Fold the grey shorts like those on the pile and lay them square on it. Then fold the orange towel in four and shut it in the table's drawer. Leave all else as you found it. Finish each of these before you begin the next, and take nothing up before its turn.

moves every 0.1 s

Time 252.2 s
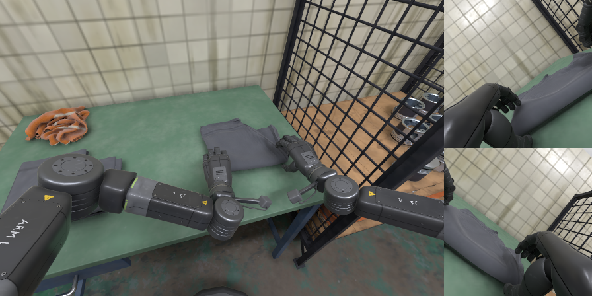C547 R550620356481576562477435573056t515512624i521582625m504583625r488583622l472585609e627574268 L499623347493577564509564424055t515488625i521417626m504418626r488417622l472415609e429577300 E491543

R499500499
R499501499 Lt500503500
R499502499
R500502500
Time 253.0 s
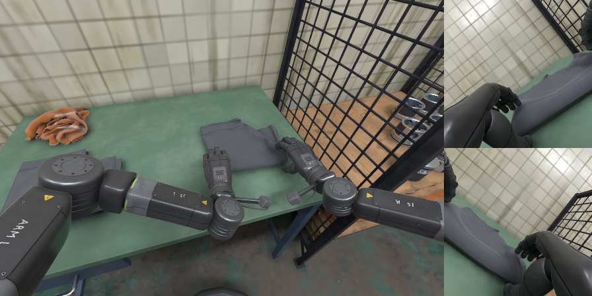C547 R550622357481576562477435573056t515512624i521582625m504583625r488583622l472585609e627575268 L499623347493577564509564424055t515488624i521417626m504418626r488417622l472415609e429577300 E491543

R499502499
R499502499 Lt500504500
R499502499 Lt500504499
R499502500
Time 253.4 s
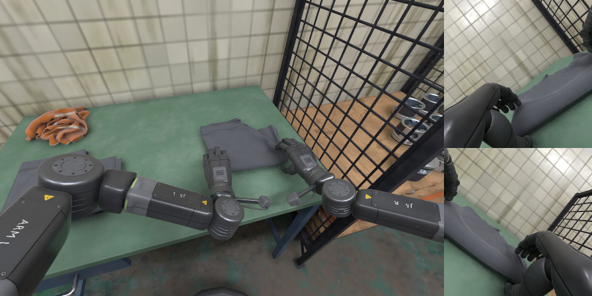C547 R550623356481576562477435573055t515512624i521582625m504583625r488583622l472585609e626575268 L499623347493577564509564424056t515489624i521417626m504418626r488417622l472415609e429577300 E491543

R499498500
L499499500
Rt500497500
Rt500499500
Lt500502501
hold
R499499500
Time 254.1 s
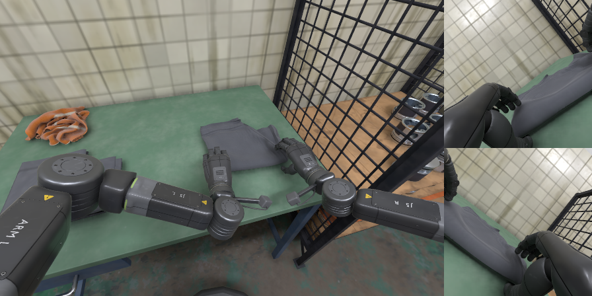C547 R550623357481576562477435573056t515511624i521582625m504583625r488583622l472585609e626575268 L499623347493577564509564424057t515490624i521417626m504418626r488417622l472415609e429577300 E491543

R499499501 L499500501
R498499503 L498500504
R498499506 L498500506t500501501
R498499507 L497500507
